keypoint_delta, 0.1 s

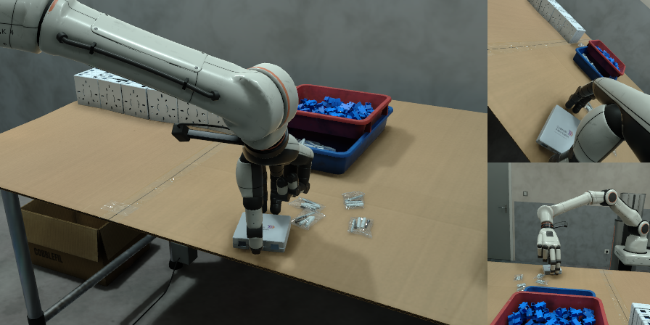R 21 500 850, 1 100 -1, 20 0 98, 103, tips 21 4 177, 33 128 178, 9 128 178, -14 56 88, -31 56 79. Camera 529, -1 42 91, 100 2 0

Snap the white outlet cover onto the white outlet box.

R500491501498500488503500511t500494500i500506500m500506500r500501505l501499503
